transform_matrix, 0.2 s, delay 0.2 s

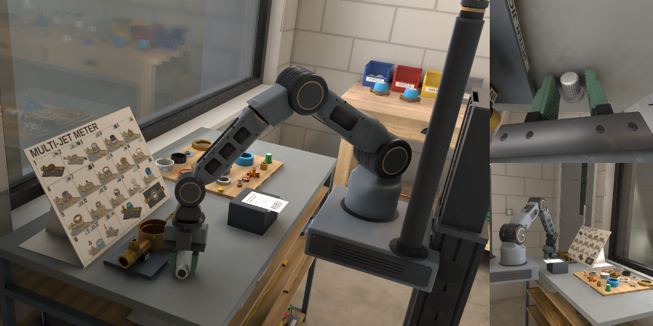R 414 397 21, -8 21 -97, -94 -35 0, 38. Base. Camera -29 1240 694, 33 -86 -38, -92 -39 10
matrix: 0.342 -0.936 -0.081 0.414 -0.912 -0.352 0.212 0.397 -0.227 0.001 -0.974 0.021; gripper: 0.038
base: 0.000 0.000 0.000

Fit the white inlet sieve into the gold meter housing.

matrix: 0.321 -0.939 -0.124 0.406 -0.877 -0.344 0.337 0.422 -0.359 0.000 -0.934 0.027
